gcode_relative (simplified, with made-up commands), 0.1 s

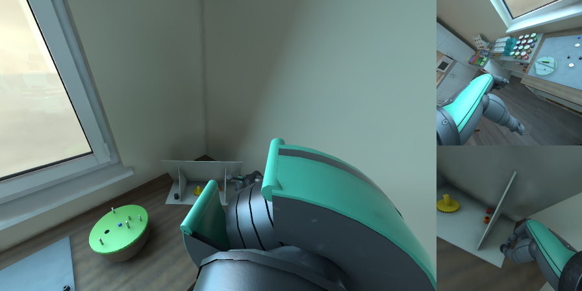R 167 -729 69, 18 4 -98, 35 -93 3, 0, tips 15 37 124, 16 56 126, 6 44 64, -10 41 57, -22 41 52. L 389 428 432, 0 0 -100, -86 -51 0, 96, tips 15 12 123, 21 -106 124, 4 -106 125, -13 -107 122, -28 -104 102. Base. Head -69 28. Camera 37 -85 712, 31 -82 -48, -93 -36 1

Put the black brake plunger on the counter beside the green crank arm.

T1 G91 G1 X-9.3 Y-3.4 Z6.8 A0.2 B0.1 C-0.3 S0.0
